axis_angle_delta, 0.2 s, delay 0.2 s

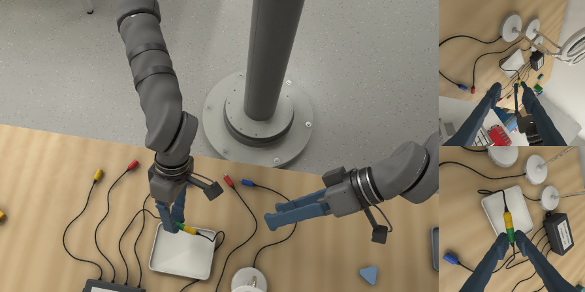R 689 194 87, 41 22 -89, 87 22 45, 12. L 559 365 165, 59 -51 -62, 70 -6 71, 40. Camera 735 370 893, -28 -24 -93, -61 79 -2

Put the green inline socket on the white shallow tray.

right position: 2.7 0.9 -1.7; rotation: -0.28 -0.64 0.71 21.8; gripper: 0.7
left position: -0.2 0.3 0.2; rotation: 0.07 0.93 0.35 1.7
